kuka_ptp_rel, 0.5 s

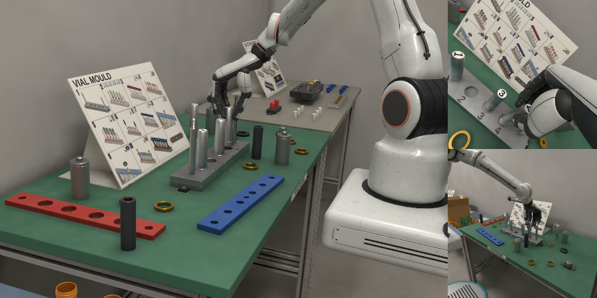R joints 42 27 97 33 51 -100, 598 -321 139, 0 0 -100, 97 24 0, 16, tips 22 48 175, 30 83 177, 6 88 179, -18 81 172, -39 83 155. Torso joints 507. Base. Camera 31 1015 480, 38 -88 -30, -91 -41 5

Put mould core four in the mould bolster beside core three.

PTP_REL {A1 0.25, A2 -1.55, A3 5.04, A4 9.00, A5 -5.20, A6 -7.96}
GRIP(1.8)
